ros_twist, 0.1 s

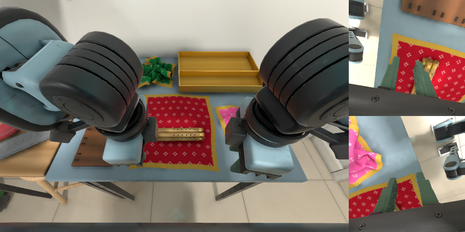R 349 -127 72, 0 0 -100, -98 18 0, 34. L 376 74 58, 9 0 -100, 100 0 9, 26. Base. Head 0 54. Camera 244 0 364, 58 0 -81, 0 -100 0

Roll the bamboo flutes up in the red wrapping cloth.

right_twist: {linear: {x: 0.008, y: 0.076, z: -0.112}, angular: {x: -0.01, y: 0.00, z: 0.47}}
right_gripper: {position: 0.028}
left_twist: {linear: {x: -0.032, y: 0.056, z: -0.061}, angular: {x: -0.05, y: 0.17, z: 0.00}}
left_gripper: {position: 0.026}
cmd_vel: {linear: {x: 0.000, y: 0.000}, angular: {z: 0.00}}
head: {pan: 0.00, tilt: 0.00}
